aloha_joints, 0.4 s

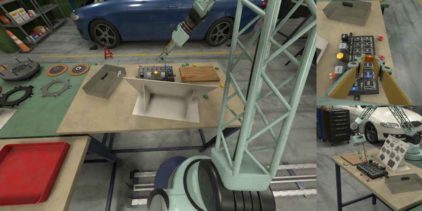R joints 4 36 98 47 57 66, 825 151 127, 3 61 -79, 98 -15 -8, 28. Torso joints 24. Camera 52 207 583, 58 -3 -82, -4 -100 0
[0.070, 0.629, 1.714, 0.815, 0.996, 1.155, 0.16, 0.024]

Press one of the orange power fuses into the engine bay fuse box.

[0.075, 0.687, 1.731, 0.943, 1.049, 0.872, 0.13, 0.024]
